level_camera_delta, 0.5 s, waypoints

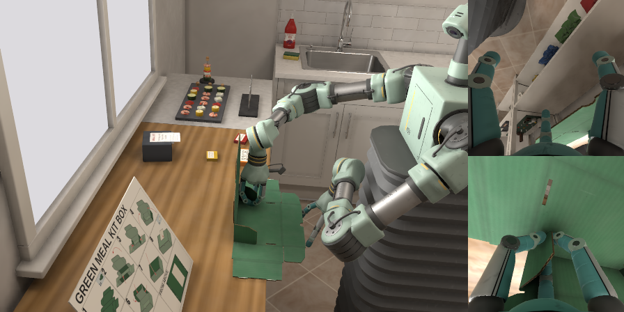R 99 869 1278, -4 100 -1, -28 -2 -96, 0, tips 0 -8 145, 3 5 145, -6 3 145. L 310 921 1199, -27 96 1, -45 -12 -88, 142, tips 0 82 146, 71 -41 146, -71 -41 147. Base. Camera 1765, 2 48 88, 100 -5 0

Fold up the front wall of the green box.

R502519502501500496525t500521487i474482477m527485478 L477452496501495490500i500500500m499498499 B500500500
